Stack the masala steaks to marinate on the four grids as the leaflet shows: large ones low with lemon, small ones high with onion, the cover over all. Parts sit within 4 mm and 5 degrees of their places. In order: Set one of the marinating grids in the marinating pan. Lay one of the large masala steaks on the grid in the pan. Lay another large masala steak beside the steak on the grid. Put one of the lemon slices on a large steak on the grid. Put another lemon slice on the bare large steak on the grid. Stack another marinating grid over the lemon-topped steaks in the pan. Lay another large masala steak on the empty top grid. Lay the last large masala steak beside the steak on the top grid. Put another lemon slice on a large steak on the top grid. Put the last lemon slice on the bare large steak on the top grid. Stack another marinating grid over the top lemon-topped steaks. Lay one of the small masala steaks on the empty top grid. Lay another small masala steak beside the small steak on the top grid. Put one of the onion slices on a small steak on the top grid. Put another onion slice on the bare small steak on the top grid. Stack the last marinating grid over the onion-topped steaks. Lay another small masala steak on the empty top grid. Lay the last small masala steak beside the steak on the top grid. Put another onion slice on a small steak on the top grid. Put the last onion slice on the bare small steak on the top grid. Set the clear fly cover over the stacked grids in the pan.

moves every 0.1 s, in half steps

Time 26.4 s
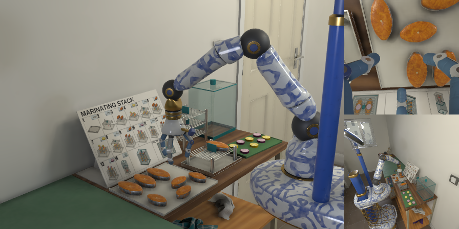C518 R498651602501600500403501477078t500452647i541523647m460524646e564548580

R407516438501528503500
R407516438501528503500
R408516441499528502500e441564466
R409516443499528502500
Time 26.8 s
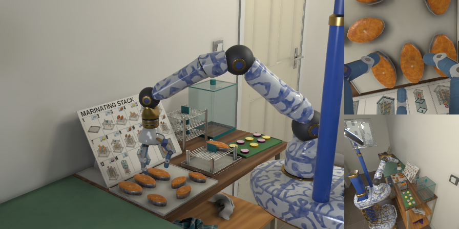C518 R481654590501600500400501495078t500452647i541523647m460524646e551560573

R415518446499526502500
R434522457498520504500
R454524470498512504500
R477514487501506503500
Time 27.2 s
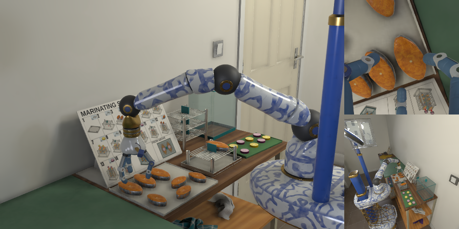C518 R464659579501600500401501512078t500452647i541523647m460524646e542574570

R490506498
R499500502499500502500
hold
R499502502
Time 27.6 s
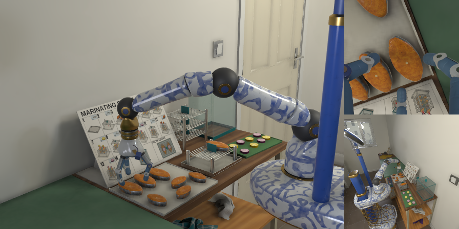C518 R463660579500600500401500514078t500452647i541523647m460524646e541575569

R496516500
R494532499
R496538500499500502500
R499534502
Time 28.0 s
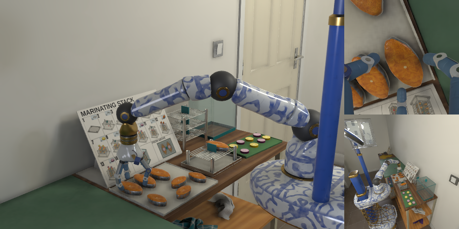C518 R462665579500600500401500513078t500452647i541523647m460524646e539578570

R502520501
hold
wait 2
Rt500503500i498499500m502499500
R500500500t500505500i496498500m504497500
